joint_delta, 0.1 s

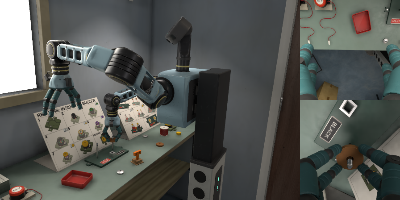R joints 79 0 -97 79 -100 81 -137, 414 85 81, 0 -1 -100, 79 61 0, 25, tips 19 -20 130, 19 21 131, -19 21 130, -19 -22 130. L joints 31 122 -19 109 -59 94 -84, 328 466 357, 0 0 -100, 0 -100 0, 112, tips 19 66 131, 19 -66 131, -19 -66 131, -19 66 131. Torso joints 721. Base. Camera -414 1036 622, 51 -82 -24, -85 -53 3

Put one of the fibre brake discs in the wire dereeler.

R462487469462473458487485t499509497i501481493m501482493r501518494 B500500500
